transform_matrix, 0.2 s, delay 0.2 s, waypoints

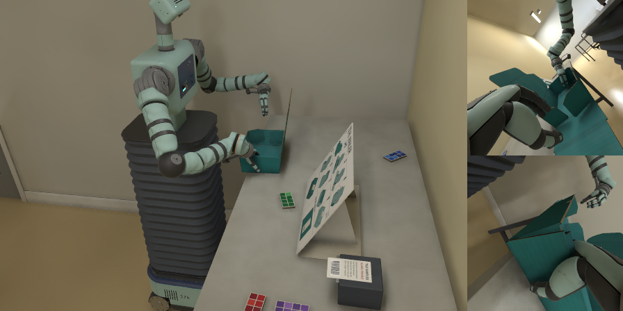R 383 -105 19, 43 1 -90, -1 100 1, 17, tips 12 24 105, 17 54 105, 3 53 105. L 344 254 101, 14 -47 -87, -24 84 -49, 33, tips 12 -17 105, 18 -62 105, 4 -63 105. Base. Camera 687 -1552 922, -24 84 -49, 97 23 -7
right matrix: -0.904 -0.011 0.428 0.383 -0.006 1.000 0.013 -0.105 -0.428 0.009 -0.904 0.019; gripper: 0.017; thumb: 0.012 0.024 0.105; index: 0.017 0.054 0.105; middle: 0.003 0.053 0.105
left matrix: -0.961 -0.240 0.140 0.344 -0.278 0.836 -0.473 0.254 -0.004 -0.493 -0.870 0.101; gripper: 0.033; thumb: 0.012 -0.017 0.105; index: 0.018 -0.062 0.105; middle: 0.004 -0.063 0.105
base: 0.000 0.000 0.000

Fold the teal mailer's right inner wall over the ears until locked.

right matrix: -0.899 -0.013 0.438 0.379 -0.008 1.000 0.014 -0.105 -0.438 0.009 -0.899 0.011; gripper: 0.013; thumb: 0.013 0.027 0.104; middle: 0.003 0.053 0.106
left matrix: -0.963 -0.233 0.134 0.344 -0.269 0.842 -0.468 0.254 -0.004 -0.486 -0.874 0.101; gripper: 0.032; thumb: 0.013 -0.016 0.105
